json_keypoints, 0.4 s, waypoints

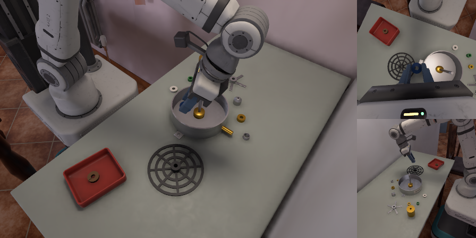R 480 100 174, -37 -21 -91, -48 88 -1, 27. Camera 719 -205 604, -40 47 -79, 75 66 1
{"arm": {"points": [523.8, 125.8, 283.1, 490.9, 79.9, 174.7, 468.5, 121.1, 174.2]}}

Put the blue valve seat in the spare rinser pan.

{"arm": {"points": [499.8, 215.7, 278.3, 465.2, 173.2, 169.6, 445.8, 209.0, 169.4]}}
